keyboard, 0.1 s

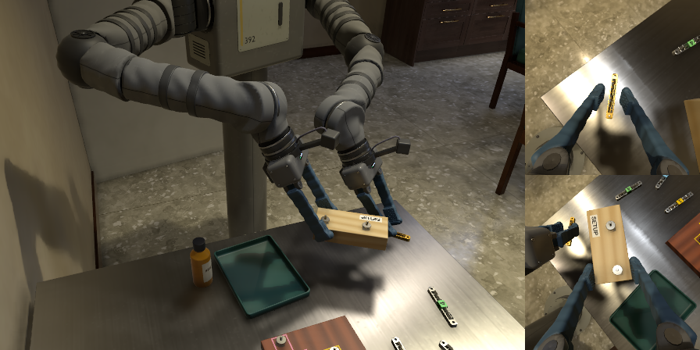R 114 522 635, 50 86 -12, -23 0 -97, 59. L 266 598 714, 47 85 -26, -48 0 -88, 28. Camera 623, 0 55 83, 100 0 0

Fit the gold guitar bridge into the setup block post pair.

R> x10
